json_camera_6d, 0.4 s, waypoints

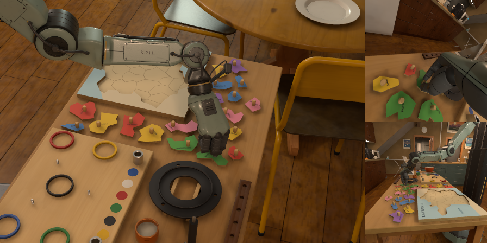R 82 72 1376, -4 73 68, 36 65 -67, 0, tips 19 42 149, 21 70 151, 8 53 89, -13 49 80. Base. Camera 1019, 4 -73 -68
{"arm": {"position": [0.082, 0.072, 1.376], "rotation": [0.931, -0.221, 0.291, 0.363, 0.650, -0.668], "gripper": 0.000, "thumb": [0.019, 0.042, 0.149], "index": [0.021, 0.070, 0.151], "middle": [0.008, 0.053, 0.089], "ring": [-0.013, 0.049, 0.080]}, "base": [0.000, 0.000, 0.000]}

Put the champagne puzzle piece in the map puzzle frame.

{"arm": {"position": [0.080, 0.050, 1.363], "rotation": [0.927, -0.228, 0.297, 0.372, 0.641, -0.671], "gripper": 0.000, "thumb": [0.020, 0.052, 0.146], "index": [0.023, 0.061, 0.147], "middle": [0.008, 0.053, 0.084], "ring": [-0.013, 0.049, 0.074]}, "base": [0.000, 0.000, 0.000]}
